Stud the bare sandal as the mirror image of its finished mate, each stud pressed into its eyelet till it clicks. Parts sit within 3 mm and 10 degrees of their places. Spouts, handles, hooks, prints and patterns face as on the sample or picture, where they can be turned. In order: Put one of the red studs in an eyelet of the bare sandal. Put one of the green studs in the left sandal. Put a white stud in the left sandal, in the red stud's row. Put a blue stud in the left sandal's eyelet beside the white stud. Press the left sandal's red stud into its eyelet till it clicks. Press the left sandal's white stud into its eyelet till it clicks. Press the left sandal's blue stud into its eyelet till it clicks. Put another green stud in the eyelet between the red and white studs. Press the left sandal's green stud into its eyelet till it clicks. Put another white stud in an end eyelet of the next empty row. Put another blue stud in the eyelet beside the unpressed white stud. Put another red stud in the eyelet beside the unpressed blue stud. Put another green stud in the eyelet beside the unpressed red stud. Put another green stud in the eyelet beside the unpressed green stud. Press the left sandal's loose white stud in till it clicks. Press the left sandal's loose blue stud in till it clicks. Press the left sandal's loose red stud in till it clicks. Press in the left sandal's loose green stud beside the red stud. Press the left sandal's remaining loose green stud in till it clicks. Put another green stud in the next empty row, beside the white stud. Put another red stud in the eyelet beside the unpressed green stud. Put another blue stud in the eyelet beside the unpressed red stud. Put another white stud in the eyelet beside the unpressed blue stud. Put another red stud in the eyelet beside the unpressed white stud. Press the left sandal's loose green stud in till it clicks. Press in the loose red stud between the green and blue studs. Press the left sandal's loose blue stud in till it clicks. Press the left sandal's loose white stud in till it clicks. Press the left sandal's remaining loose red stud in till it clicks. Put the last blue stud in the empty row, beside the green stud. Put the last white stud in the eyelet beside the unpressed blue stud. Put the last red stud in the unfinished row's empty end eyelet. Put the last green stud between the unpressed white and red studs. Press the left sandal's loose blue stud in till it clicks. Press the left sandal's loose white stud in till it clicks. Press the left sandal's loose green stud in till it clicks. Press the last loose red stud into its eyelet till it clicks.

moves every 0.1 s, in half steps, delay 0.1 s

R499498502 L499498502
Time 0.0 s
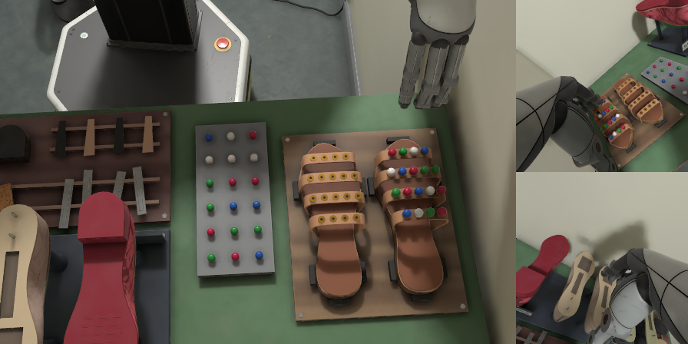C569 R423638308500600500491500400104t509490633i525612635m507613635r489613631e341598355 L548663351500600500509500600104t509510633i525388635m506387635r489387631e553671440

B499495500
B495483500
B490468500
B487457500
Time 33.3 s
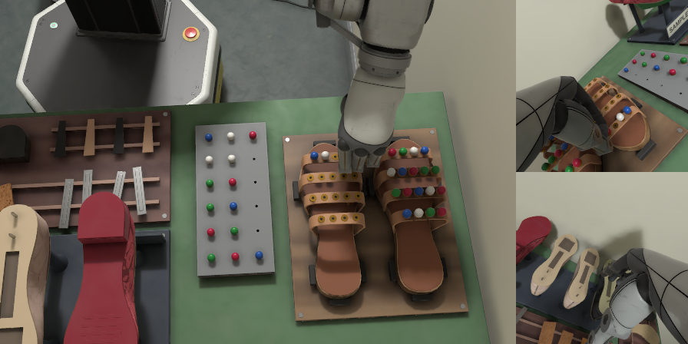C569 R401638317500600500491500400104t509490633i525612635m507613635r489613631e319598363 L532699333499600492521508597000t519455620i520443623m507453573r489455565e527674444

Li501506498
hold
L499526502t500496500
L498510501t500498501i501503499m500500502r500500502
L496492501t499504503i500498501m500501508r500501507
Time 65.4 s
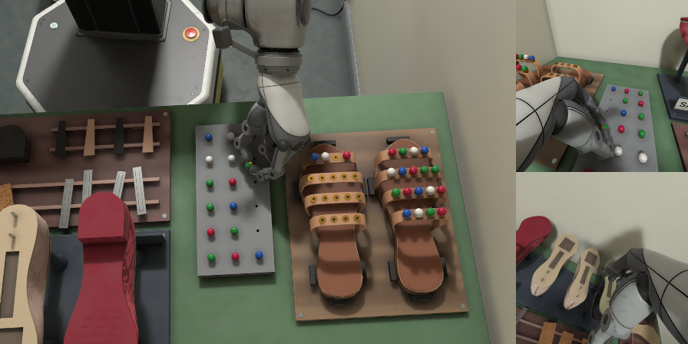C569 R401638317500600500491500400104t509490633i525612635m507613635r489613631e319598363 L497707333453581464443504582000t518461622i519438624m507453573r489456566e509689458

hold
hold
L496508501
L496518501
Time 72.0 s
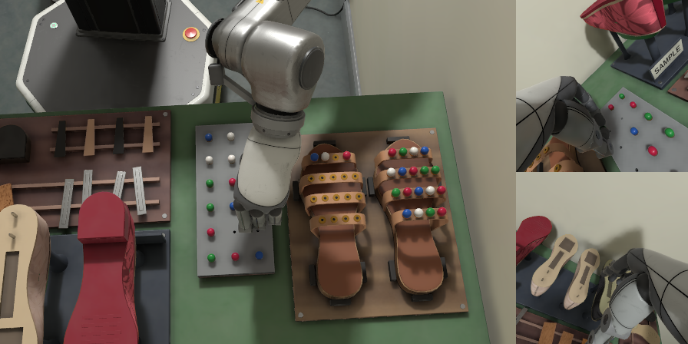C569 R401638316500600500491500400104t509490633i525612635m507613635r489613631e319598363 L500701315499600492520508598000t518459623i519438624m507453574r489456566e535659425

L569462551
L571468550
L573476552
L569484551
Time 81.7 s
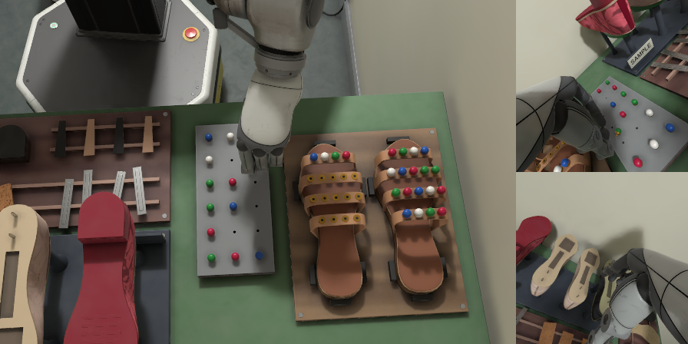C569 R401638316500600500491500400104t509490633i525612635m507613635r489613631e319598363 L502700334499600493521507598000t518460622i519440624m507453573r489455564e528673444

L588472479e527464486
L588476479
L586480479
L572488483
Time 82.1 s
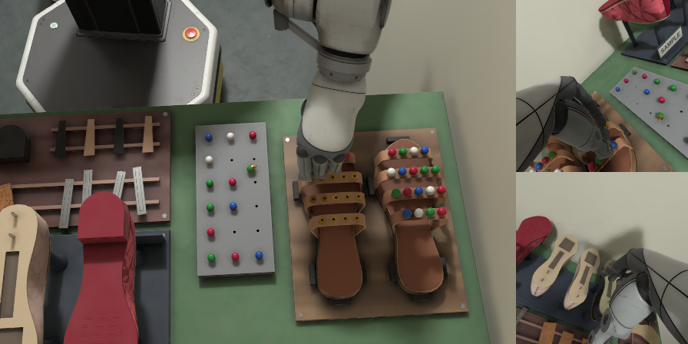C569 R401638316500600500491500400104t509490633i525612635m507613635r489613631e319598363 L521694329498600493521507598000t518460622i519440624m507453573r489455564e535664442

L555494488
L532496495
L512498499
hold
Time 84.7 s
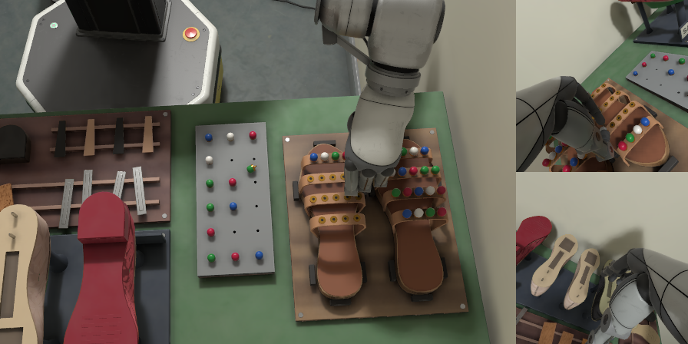C569 R401638316500600500491500400104t509490633i525612635m507613635r489613631e319598363 L533697326499600493521507598003t517463622i519435624m507453576r489456567e537661440

L466474476m500500502
L450478464m500500501r500500501
L439486453
L431492447m500500501
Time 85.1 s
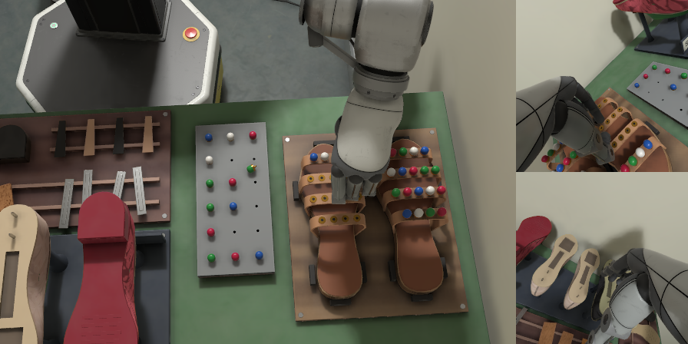C569 R401638317500600500491500400104t509490633i525612635m507613635r489613631e319598363 L527692321499600493521507598007t517466622i518433624m507453579r489456571e537661434

L428500446
L428512446
L431526447
L437540454
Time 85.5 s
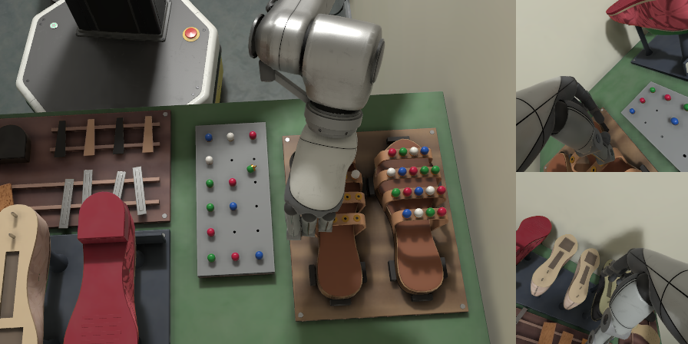C569 R401638316500600500491500400104t509490633i525612635m507613635r489613631e319598363 L512693308499600494521507598007t517466622i518432624m507453580r489456571e530664421

L450548464
L469546478
L483534490
L492518500
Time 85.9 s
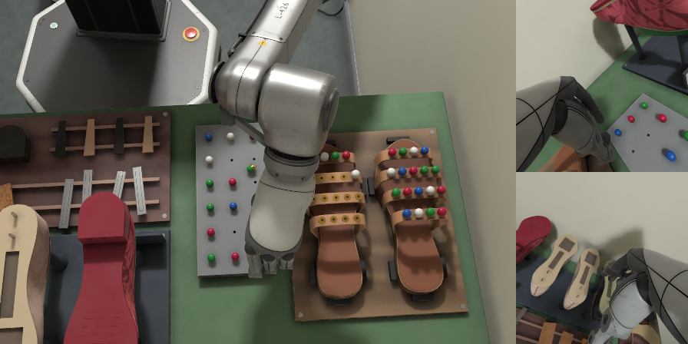C569 R401638316500600500491500400104t509490633i525612635m507613635r489613631e319598363 L502703300499600494521507598007t517466622i518432624m507453580r489456571e521669413

hold
L499498502
hold
hold
hold
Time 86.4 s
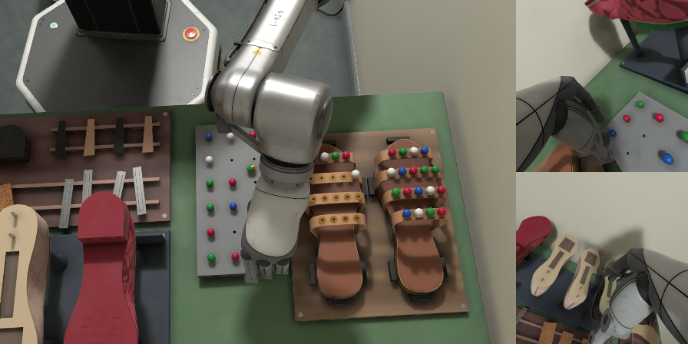C569 R401638316500600500491500400104t509490633i525612635m507613635r489613631e319598363 L501705299499600493521507598007t517466622i518432624m507453580r489456571e520671413

L495510504
L491522505t500498500i500502500
L492524502t501495500i501506500
L496516501
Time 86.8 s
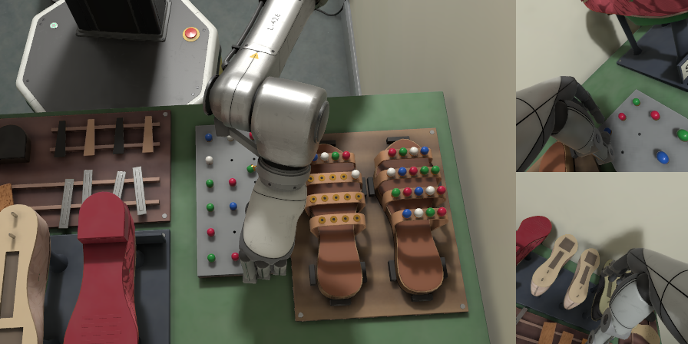C569 R401638316500600500491500400104t509490633i525612635m507613635r489613631e319598363 L500709300499600493521507598006t517465622i518433624m507453580r489456571e519672414

Lt501495500i501506500
L499500502t501495500i500506500
Lt500499500i500503500
Lt500497499i500503498m500500499
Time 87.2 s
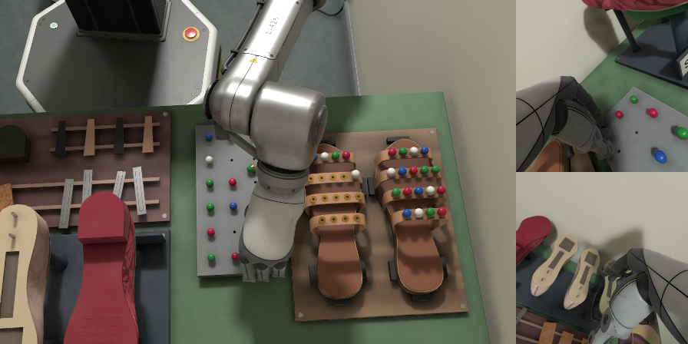C569 R401638316500600500491500400104t509490633i525612635m507613635r489613631e319598363 L500710300499600493521507598000t518461623i519439625m507453580r489456571e518673414

Lt500495497i501505496m500500497r500500497
Lt500495498m500500496
Lt501494498i501505498r500500497
L497488503m500500497r500500497
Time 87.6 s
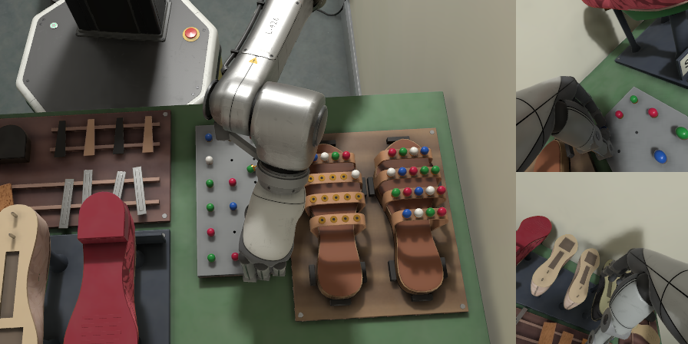C569 R401638316500600500491500400104t509490633i525612635m507613635r489613631e319598363 L500710299499600493521507598000t518461622i519440623m507453577r489456568e518673414

L499476504t500495499m500500497r500500497
L504466505m500500497r500500497
L509460510i500504498m500500497r500499498
L521454523
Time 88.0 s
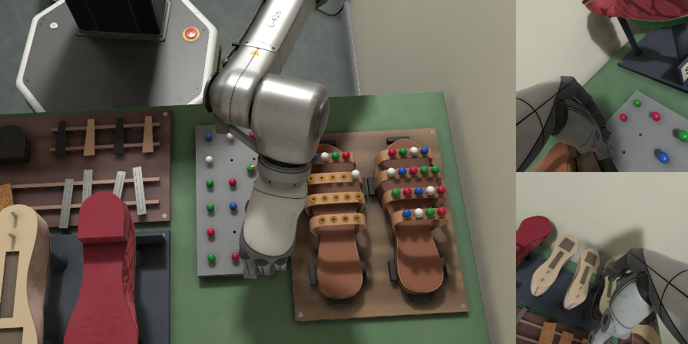C569 R401638316500600500491500400104t509490633i525612635m507613635r489613631e319598363 L500706300499600493521507598000t518461623i519440624m507453574r489456565e520672414

L535450536e529484523
L548450544t500496498
L556454550
L562460555t500496498m500500501r500500501
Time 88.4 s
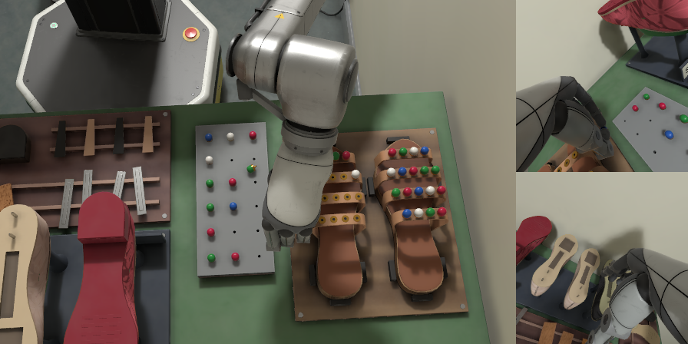C569 R401638316500600500491500400104t509490633i525612635m507613635r489613631e319598363 L509696308499600493521508598000t518461623i519440624m507453572r489455564e526668419

L562468557i500503499
L562478557
L562488555
L551504546
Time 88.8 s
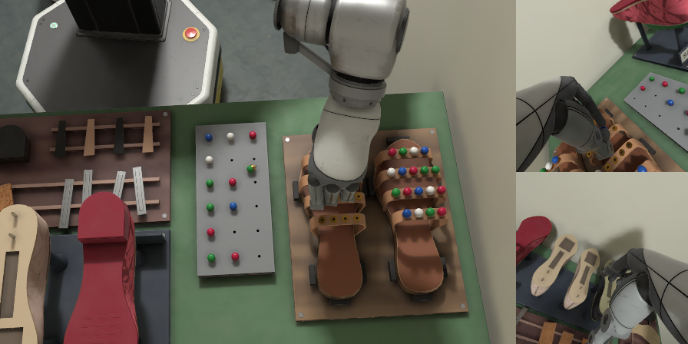C569 R401638317500600500491500400104t509490633i525612635m507613635r489613631e319598363 L523690319499600492521508598000t518461622i519440624m507453573r489455565e535662431

L534514532
L517514516
L504506507
hold
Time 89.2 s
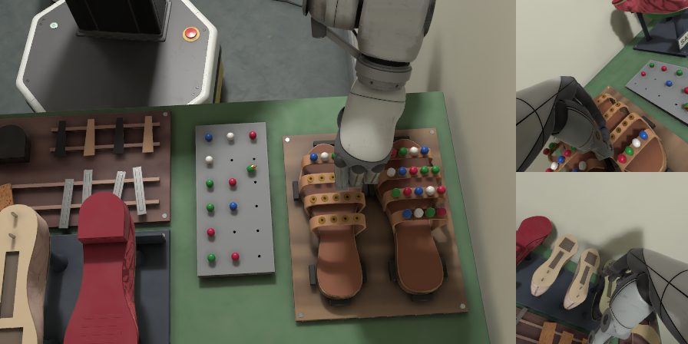C569 R401638316500600500491500400104t509490633i525612635m507613635r489613631e319598363 L530693325499600493521507598000t518461622i519440624m507453573r489455565e538660439

L499498502
hold
hold
L497506503
L497516503
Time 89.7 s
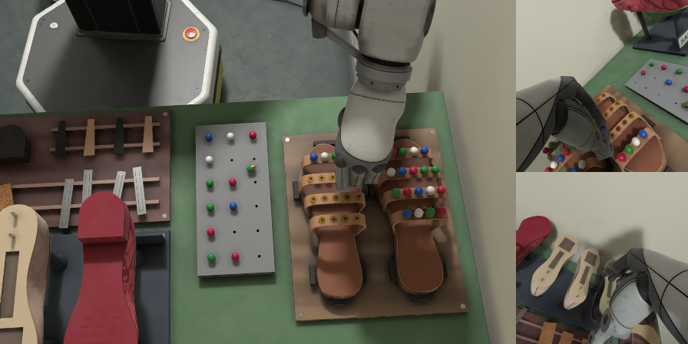C569 R401638316500600500491500400104t509490633i525612635m507613635r489613631e319598363 L530693325499600493521507598000t518461622i519440624m507453573r489455565e538660439

L499516502
L499510502
L499506502
L499504502
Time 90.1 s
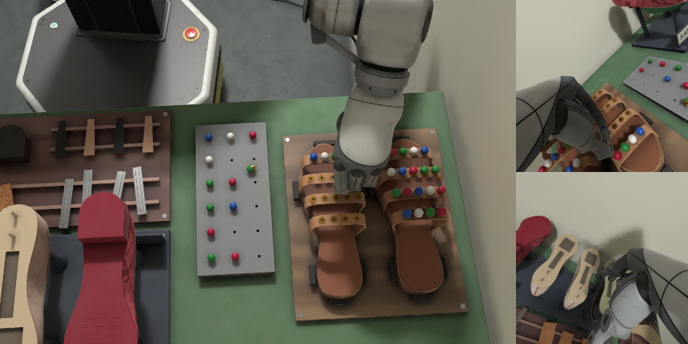C569 R401638316500600500491500400104t509490633i525612635m507613635r489613631e319598363 L530696325499600493521507598000t518461622i519440624m507453573r489455565e537662440

hold
hold
L499498502
hold
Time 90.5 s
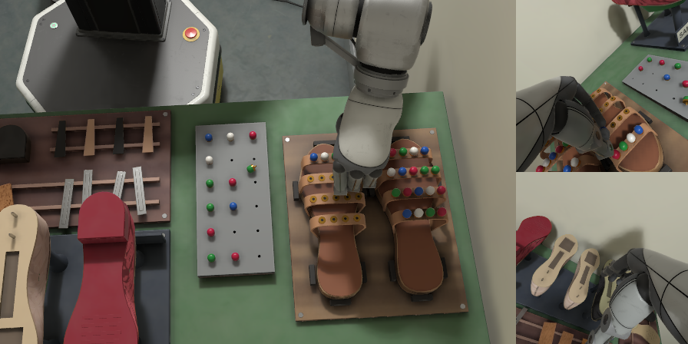C569 R401638316500600500491500400104t509490633i525612635m507613635r489613631e319598363 L530697325499600493521507598000t518460622i519440624m507453573r489455565e537662440

Lt500497499i501502499
Lt500499500i500501500
Lt500501500i500499500
hold
Lt500502500i500499500
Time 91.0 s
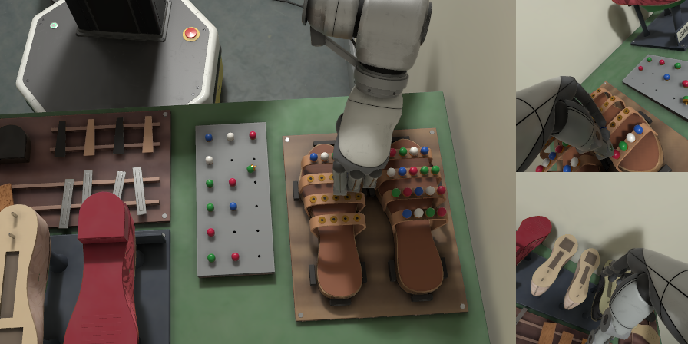C569 R401638316500600500491500400104t509490633i525612635m507613635r489613631e319598363 L530697325499600493521507598000t518460622i519439624m507453573r489455565e537662440

Li500498500
hold
L499490502t499504500i499495500m500500502r500501503
L495484504i499495500m500500505r500501504
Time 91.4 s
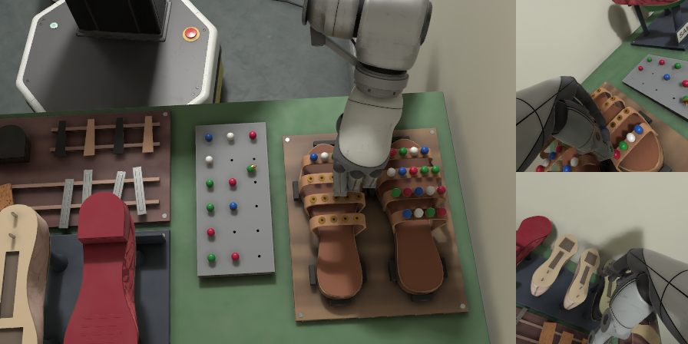C569 R401638316500600500491500400104t509490633i525612635m507613635r489613631e319598363 L530697325499600493521507598001t518462622i519437624m507453573r489455565e537662440

L483484513m500500506r500501505
L467490524m500501504
L451498533i500500499m499500502
L437504543m499500501r500500501
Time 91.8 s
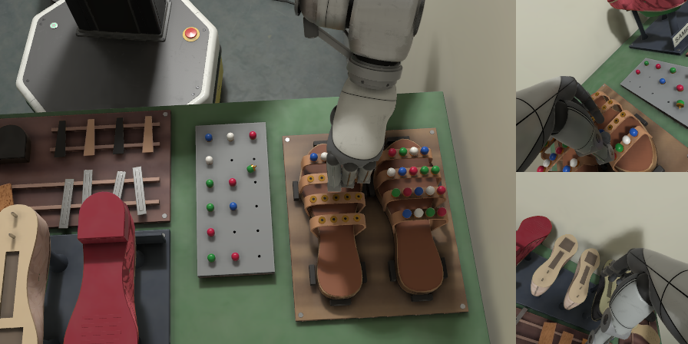C569 R401638316500600500491500400104t509490633i525612635m507613635r489613631e319598363 L527695328499600493521507598007t517466622i518432624m507453579r489456570e537662442

L427512550
L424518553m500499501e471538536
L423524551
L425528551
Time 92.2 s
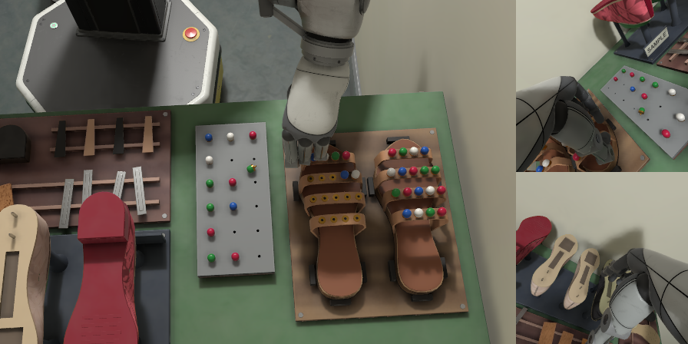C569 R401638317500600500491500400104t509490633i525612635m507613635r489613631e319598363 L512697337499600493520507598007t517466622i518433623m506453579r489456571e533668450

L441530540
L460526528
L477516515
L490508507
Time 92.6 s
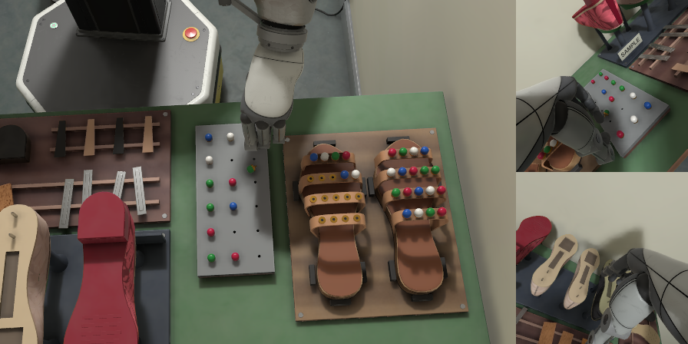C569 R401638317500600500491500400104t509490633i525612635m507613635r489613631e319598363 L500704346499600493520507598007t517466622i518432624m507453580r489456571e526675457

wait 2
L499498502
hold
L499500502
L495512504
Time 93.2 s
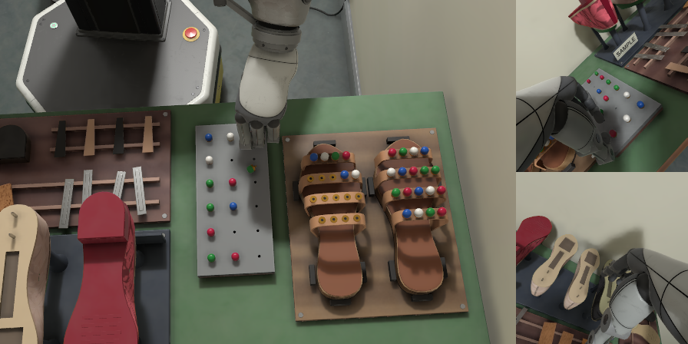C569 R401638316500600500491500400104t509490633i525612635m507613635r489613631e319598363 L498705346499600493521507598007t517466622i518432624m507453580r489456571e526676458

L490524503t500498500i500501500
L490524503t501495500i501505500
L495516504
L499506502t501495500i500505500
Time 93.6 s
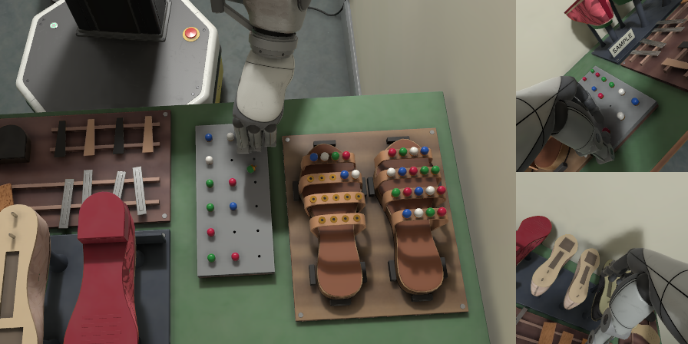C569 R401638316500600500491500400104t509490633i525612635m507613635r489613631e319598363 L497709347499600493521507598005t517464623i518433624m507453580r489456571e524678458

Lt501495500i500505500
Lt501495500i500505500
L499498502t500499500i500501500
Lt501496498i501503498m500500499r500500499
